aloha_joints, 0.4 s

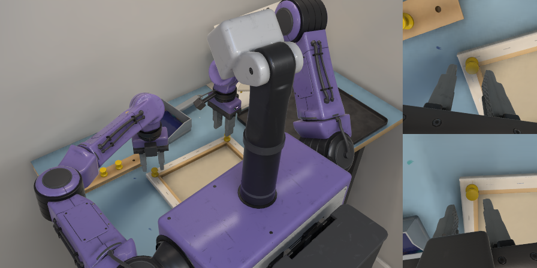R joints 149 15 -6 111 -5 -43 101, 463 -330 72, 0 0 -100, -100 -1 0, 38. L joints 88 4 86 76 -58 -103 -110, 489 -75 66, 0 0 -100, -57 -82 0, 38. Torso joints 743. Base. Camera -272 419 1005, 55 -49 -68, -67 -74 -1
[1.544, 0.065, 1.504, 1.331, -1.018, -1.806, -1.913, 0.40, 2.594, 0.257, -0.097, 1.941, -0.088, -0.745, 1.761, 0.41, 0.743, 0.000, 0.000, 0.000]

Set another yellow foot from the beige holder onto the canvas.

[1.696, 0.259, 1.397, 1.482, -0.899, -1.736, -1.216, 0.40, 2.507, 0.276, 0.218, 1.822, -0.271, -0.914, 1.390, 0.41, 0.743, 0.000, 0.000, 0.000]
